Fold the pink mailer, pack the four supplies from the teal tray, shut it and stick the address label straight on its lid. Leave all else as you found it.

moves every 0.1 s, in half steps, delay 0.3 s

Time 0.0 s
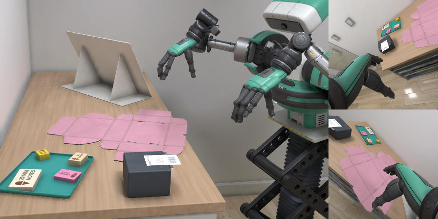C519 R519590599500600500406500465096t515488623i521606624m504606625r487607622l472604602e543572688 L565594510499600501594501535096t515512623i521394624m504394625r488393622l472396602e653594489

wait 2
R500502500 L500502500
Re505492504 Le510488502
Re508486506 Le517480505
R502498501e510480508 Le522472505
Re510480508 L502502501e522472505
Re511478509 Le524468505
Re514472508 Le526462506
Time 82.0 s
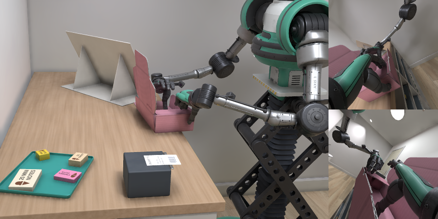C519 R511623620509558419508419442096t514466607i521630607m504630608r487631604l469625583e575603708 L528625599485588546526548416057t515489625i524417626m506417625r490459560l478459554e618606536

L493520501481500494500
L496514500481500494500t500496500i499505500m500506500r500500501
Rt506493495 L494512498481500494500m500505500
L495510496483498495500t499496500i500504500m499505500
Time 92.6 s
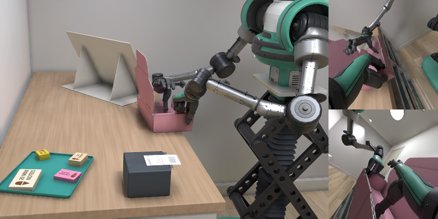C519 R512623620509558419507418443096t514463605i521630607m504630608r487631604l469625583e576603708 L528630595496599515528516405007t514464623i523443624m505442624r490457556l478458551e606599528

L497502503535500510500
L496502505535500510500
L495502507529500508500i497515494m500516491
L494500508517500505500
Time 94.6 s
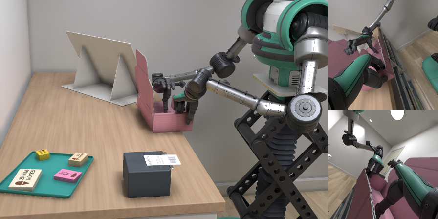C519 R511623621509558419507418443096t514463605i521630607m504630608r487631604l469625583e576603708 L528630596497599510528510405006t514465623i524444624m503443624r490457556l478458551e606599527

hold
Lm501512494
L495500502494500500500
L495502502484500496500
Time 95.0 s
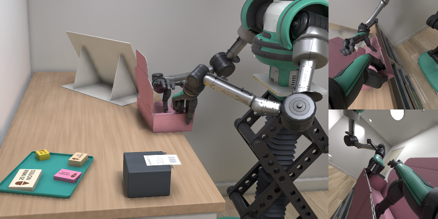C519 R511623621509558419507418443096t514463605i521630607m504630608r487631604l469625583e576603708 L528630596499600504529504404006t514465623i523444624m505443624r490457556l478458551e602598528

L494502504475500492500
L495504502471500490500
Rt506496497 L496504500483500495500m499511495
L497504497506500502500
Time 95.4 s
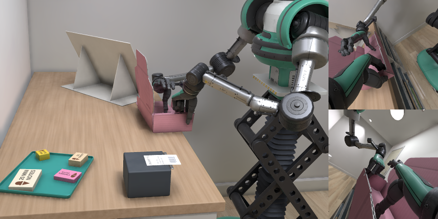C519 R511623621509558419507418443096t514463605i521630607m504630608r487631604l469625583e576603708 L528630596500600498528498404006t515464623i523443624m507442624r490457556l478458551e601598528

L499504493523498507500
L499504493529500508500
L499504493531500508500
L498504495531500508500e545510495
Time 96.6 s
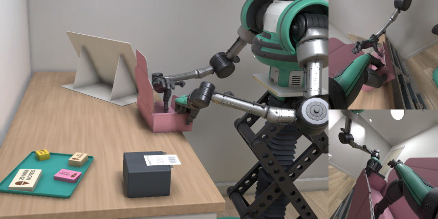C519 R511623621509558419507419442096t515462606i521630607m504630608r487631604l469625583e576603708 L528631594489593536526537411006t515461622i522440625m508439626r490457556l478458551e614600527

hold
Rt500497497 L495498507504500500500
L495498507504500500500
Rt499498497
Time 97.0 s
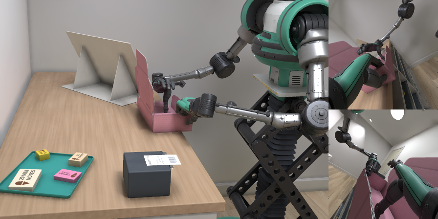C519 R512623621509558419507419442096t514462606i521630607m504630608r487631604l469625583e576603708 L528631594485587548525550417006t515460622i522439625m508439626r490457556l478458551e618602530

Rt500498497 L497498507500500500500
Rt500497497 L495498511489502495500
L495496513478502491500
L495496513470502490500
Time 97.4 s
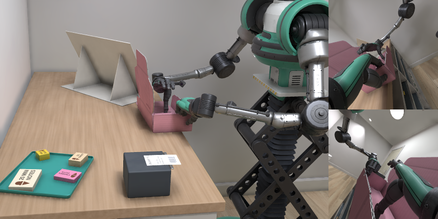C519 R512623621509558419507419442096t513463605i521630607m504630608r487631604l469625583e576603708 L528631594485587548525550417006t515460622i523439625m509439626r490457556l478458551e618602530

Rt500498497 L495496513468500489500
L495498513468500489500
L495498513466500488500
L495500511464500487500
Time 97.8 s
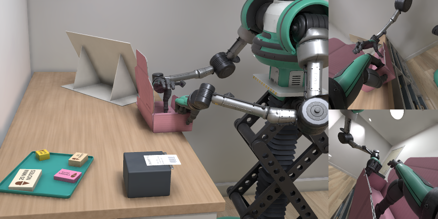C519 R512623621509558419506419442096t513462606i521630607m504630608r487631604l469625583e576603708 L528631594490594532526534410005t516460622i523440625m509440626r490457556l478458551e614600527

Rt501497498 L495500511466500488500t506463478i498515494
Rt502497498 L497500507479500494500
Rt502497498 L496500505491500496500
Rt500497497 Lt506461477i499513495m496514493
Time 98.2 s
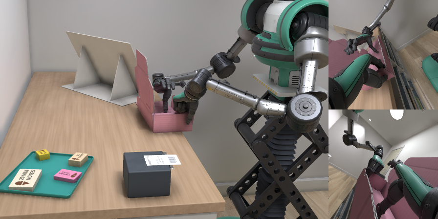C519 R512623621509558419506418442096t512463605i521630607m504630608r487631604l469625583e576603708 L528630595497599510528510405005t515462623i522442624m509441624r490457556l478458551e606598526

Rt502497498
hold
Rt503497498 L497504503t505468483i498509496m499511495
Rt504497498 L497508503t504475488i498505498m500507497
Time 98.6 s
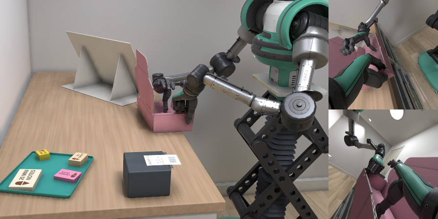C519 R512623621509558419506418443096t512463605i521630607m504630608r487631604l469625583e576603708 L528630595499600503528503404005t515462623i523442624m507442624r490457556l478458551e602597527

L497516501t503481492i499502500m500504499
Rt504497498 L500524500499500497500t503484494i500500501m500502500
Rt505497498 L503530499500500496500t503487496i500499501m500501501
L505538498t501492498i500503499m500504499
Rt506497498 L505540498499500493500t501493498i500502499m499503499
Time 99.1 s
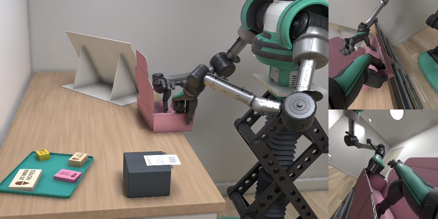C519 R512623621509558419507418443096t512463605i521630607m504630608r487631604l469625583e576603708 L528631595499600503528504404006t515463623i523442624m506441624r490457556l478458551e602597527

L505540498t501494499
Lt501494499
Rt507496498 Lt501494499m500502500
Lt501494499i499500500m500501500
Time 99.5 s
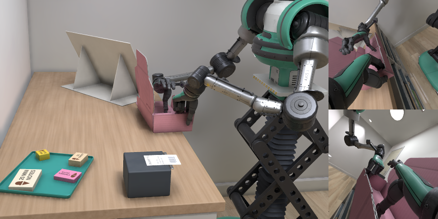C519 R512623621509557419507418443096t512463605i521630607m504630608r487631604l469625583e576603708 L528631596498600504528504404007t514464623i523441625m507441624r490457555l478458551e602597527

hold
Rt505496496
Rt506496496 Lt501494498r500500503
Rt503496496 Li501500500l501500501
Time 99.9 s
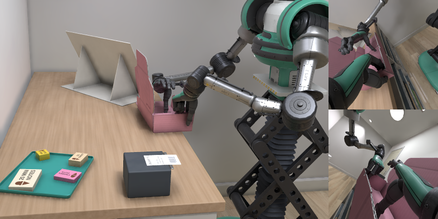C519 R512623621509558419507418443096t514463606i521630607m504630608r487631604l469625583e576603708 L528631596498600503528504404008t514465624i523442624m506441624r490457554l478458551e602597527

Rt500496497
L508542497
L510544497t501495499
hold
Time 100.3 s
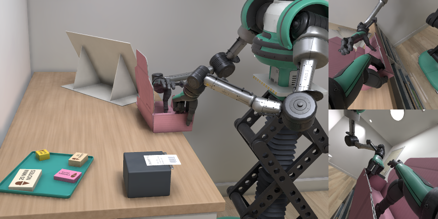C519 R512623621509558419508418443096t513463605i521630607m504630608r487631604l469625583e576603708 L528631596498600503528504404009t515465624i523441624m506441624r490457554l478458551e602597527

hold
Rt501497497 Lr500501503
hold
hold
Rt502497498 L503522497494502493500t502484495i499504498m500505498r500501505l501501501
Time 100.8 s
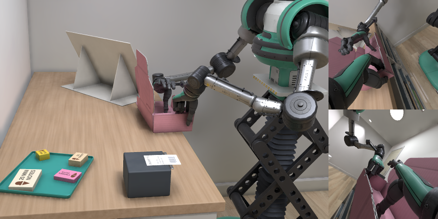C519 R512623621509557419507418443096t512463605i521630607m504630608r487631604l469625583e576603708 L528632596498600503528504404009t514466624i523441624m506441624r490457554l478458551e602597527

Rt503496498 L500504496487504495500t504471488i498511496m500511495
Rt504497498 L495500496483504493500t506462480i497517493m499517492r500500503
Rt500496497 L493500495484502491500m499518491l500499499
L492500494484502491500t506464480i497519492m499519490r499499499
Rt498497497 L490498494483502493500
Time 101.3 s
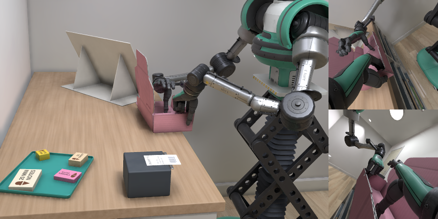C519 R512623621509558419506418443096t513463606i521630607m504630608r487631604l469625583e576603708 L529631595498600497526497404006t514463623i523441624m506441624r490458557l479459552e601597527

Rt499497497
Rt500497497 L496498494494500498500r500500499
Rt502496497
L498500495500500500500
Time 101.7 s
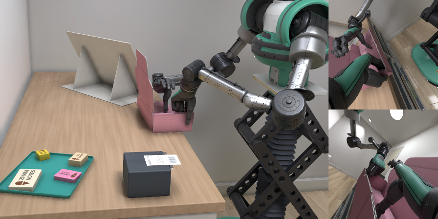C519 R512623621509558419506418443096t512463605i521630607m504630608r487631604l469625583e576603708 L528631595503599486524486404003t516461623i523442624m508442624r490457556l478458551e595596529

Rt503496497 L499500493512500503500
L499500491524500505500
Rt503496497 L499498491530500506500
Rt504496497 L499498491532500507500
L500498489534500507500
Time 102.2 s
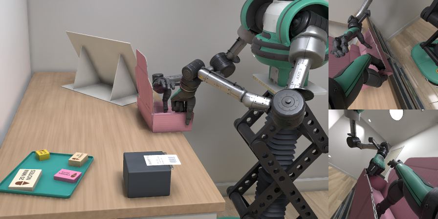C519 R512623621509557418506418443096t512464605i521630607m504630608r487631604l469625583e576603708 L528631595502599489524488404003t516461623i523443624m509442624r490457556l478458551e596596528

L498498488534498507500
Rt504495497 L498500488534498505500
Rt505495497 L497500490536498506500
L497500492536498506500
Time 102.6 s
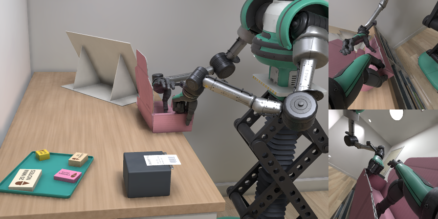C519 R512623621509557418507418443096t513464606i521630607m504630608r487631604l469625583e576603708 L528631594497600509523510403003t516462623i523443624m509443624r490456557l478458551e604597526

Rt506495496 L499500493539496505500
L499500493539496505500t504464479i497516492m496518488r500501499
L497500492535498504500
L497498497525498502500
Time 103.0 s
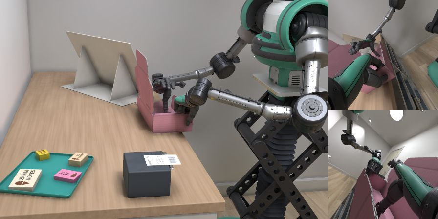C519 R512623620509557418507418443096t513465606i521630607m504630608r487631604l469625583e576603707 L528631594491595530521531407003t516462623i523443625m509443625r489455558l478458551e611598525

Lt504466481i498519491
Rt506495496 L496496500
hold
Li495518493m498520487r500501498
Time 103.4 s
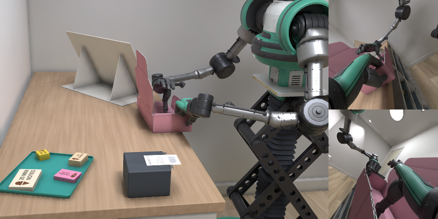C519 R511623620509557418507418443096t514465606i521630607m504630608r487631604l469625583e576603707 L528631593487587548520550416004t515461622i522441625m507442626r489456558l478458551e616601528

L499496502498502499500
L498494504486502497500
Rt506494496 L495494507474502494500
L494496508469502492500
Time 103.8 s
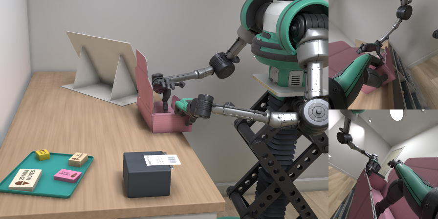C519 R511623620509557418507418443096t514465606i521630607m504630608r487631604l469625583e576603707 L528631593487587548522550416004t516461623i526442624m507442626r489456557l478458551e616601528

L494498508467502491500
Rt507495497 L496500509467502491500t504467482i496518491m499521486
L496502509465502490500
Rt506495497 L496504509464502487500
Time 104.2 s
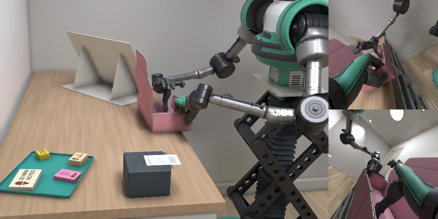C519 R512623620509557419507418443096t514464606i521630607m504630608r487631604l469625583e576603707 L528630593491594533523535409003t515460622i525442625m506442626r490458554l478458551e612598525

Rt503495496 L497504507468502489500
Rt502495497 L498504506
Rt501496496 Li494515493
Rt503495495
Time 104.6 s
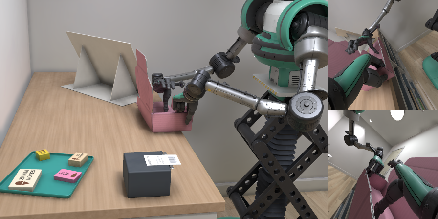C519 R511623620509558419508418443096t514464607i521630607m504630608r487631604l469625583e576603708 L528630593495599515524516404003t516460623i526442625m507442626r490459551l478458551e604596524

Rt500495495
Rt501495496 L496498500
hold
Rt500495495 Lt504468483i498514494m499517489l500500499
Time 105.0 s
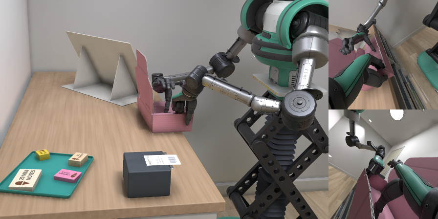C519 R511623621509558419507418443096t513464607i521630607m504630608r487631604l469625583e576603708 L528631594499600504524505403003t515462623i523444624m506443624r490457555l478458551e601595525

Rt499496496 L496504500t503475488i499510496m499514491
Rt502495495 L496508500t502480491i499507497m500511493
Rt501495495 L500516500501500498500t502483493i500506498m501510494
L503524499t502485495i500504499m499509496
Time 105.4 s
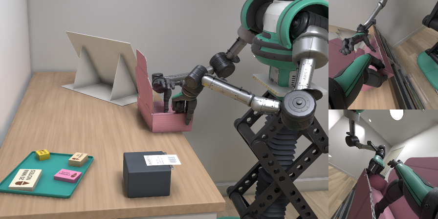C519 R512623621509558419507418443096t513464608i521630607m504630608r487631604l469625583e576603708 L528631594499600504523504403003t514462623i522443624m506443624r490457555l478458551e601595525

L505532498500500496500t501487496i500503499m499508496
Rt502496497 L508540497t502486495i499503499m499504498r500500501
Rt503496497 L508540497499500493500t502487495
Rt504495497 Lt502487496i499502500m500503499
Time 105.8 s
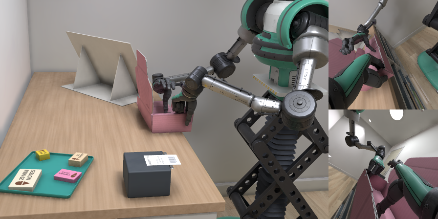C519 R512623620509557418507418443096t511464606i521630607m504630608r487631604l469625583e576603708 L528631594498600505523505403004t514463623i523444624m507444624r490457555l477458550e601596525

Rt505495497 Lt502488497
Lm500503499
Rt501495496 Lt502489497i500502499
Rt500495495
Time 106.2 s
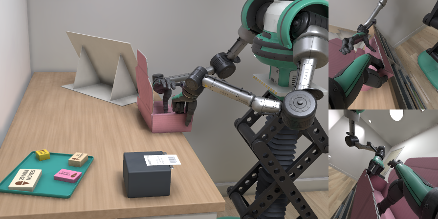C519 R512623621509557418507418444096t511465606i521630607m504630608r487631604l469625583e576603707 L528632594498600505523505403005t514463623i523444624m506443624r490457554l477458550e601596525

Rt499495496
Rt499495496
hold
hold
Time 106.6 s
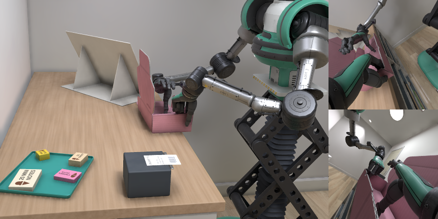C519 R512623621509557419507418443096t512465607i521630607m504630608r487631604l469625583e576603708 L528632594498600504523505403005t514463623i523443624m506443624r490457555l477458550e601596525

hold
L504520500500500496500
R500520496 L502504501500500500500t502484494i499505498m499506497l501500501
R501500498494500498500 L500502500502500501500t503482493i499506498m499507497
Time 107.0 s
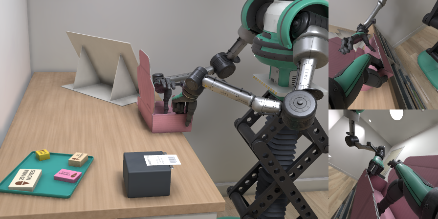C519 R512623621509557419507418443096t511465607i521630607m504630608r487631604l469625583e576603708 L528632594498600504523505403005t514463623i523443624m506443624r490456555l477458550e601596525

R504478502497500501500 L500502500i499507498m500508497l501500500
R504474502 Lm500508496
R503480497t501499499 L503502497m500509496
R507494473496502498500t502500500 L506502474
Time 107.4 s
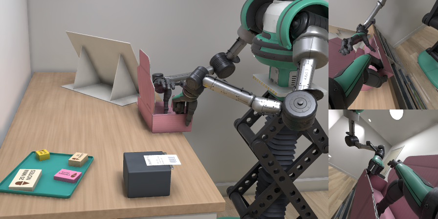C519 R512623620509558419506419442096t511464607i521630607m504630608r487631604l469625583e576603708 L528631594497600504523505403004t514462623i523442624m506442624r490457556l478458551e602596525

R510498448t502501500 L510502448500502500500
R515500433e497508475 L513502432
R513500432499502502500t502501500e495506474 L514502430500502500500
R514500434t502500500 L511502431
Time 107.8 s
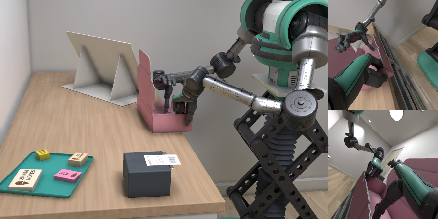C519 R513619619509557418506418443096t512463606i521630607m504630608r487631604l469625583e577604709 L528631593497600505523505403004t515461623i524442625m507442625r490457556l478458551e603595524

R514500434 L511502431500502500500
R514498434498504499500 L513502432e528480479
R515500433 L513502432499502497500
R515500433 L513502432499502497500
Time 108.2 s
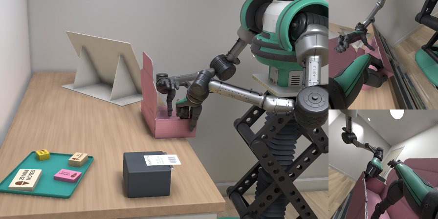C519 R515619605508557418506418443096t514464606i521630607m504630608r487631604l469625583e576605703 L530631579497600505522505403004t515461623i524442625m507442625r490457556l478458551e609590517

R512498434 L511502431500502500500
R512500434502502501500 L511502431500502500500
R514500434e495500465 L513502432t502484494i498508497m499510495
R514500434500504500500e495498465 L513500432
